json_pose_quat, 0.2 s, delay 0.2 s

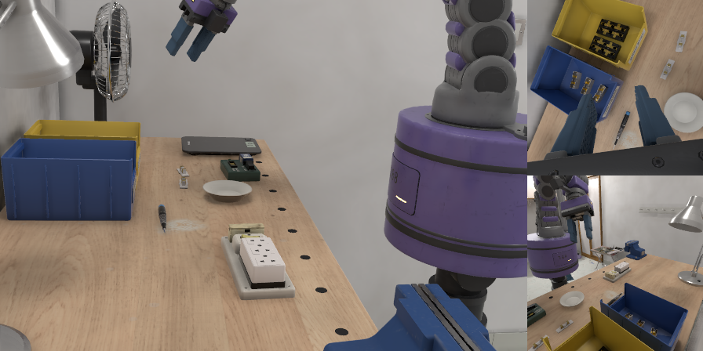R 596 -143 320, 47 -29 -83, -78 -57 -24, 44. Base. Camera 617 1092 443, -15 -94 -29, -99 14 6
{"arm": {"position": [0.596, -0.143, 0.320], "rotation": [0.014, 0.839, -0.461, 0.289], "gripper": 0.044}, "base": [0.000, 0.000, 0.000]}

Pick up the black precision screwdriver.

{"arm": {"position": [0.608, -0.124, 0.279], "rotation": [-0.113, 0.615, -0.761, 0.172], "gripper": 0.036}}
